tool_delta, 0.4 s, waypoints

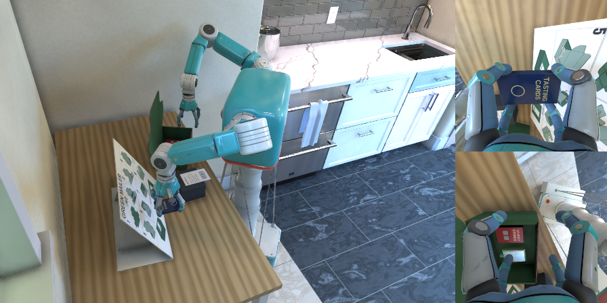R -127 937 1429, 0 100 0, 69 0 -73, 100, tips 0 -57 123, 57 0 123, 0 57 123, -57 0 124. L -144 886 813, 1 100 0, -43 0 -90, 83, tips 0 49 123, 47 0 123, 0 -47 123, -45 0 123. Base. Camera 1870, 4 62 79, 100 -7 0

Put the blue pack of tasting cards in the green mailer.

R500500500500500500501t500499500i500500500m500501500r499500500 L391379486500500515485t500489499i482500498m501517498r517500497 B500500500
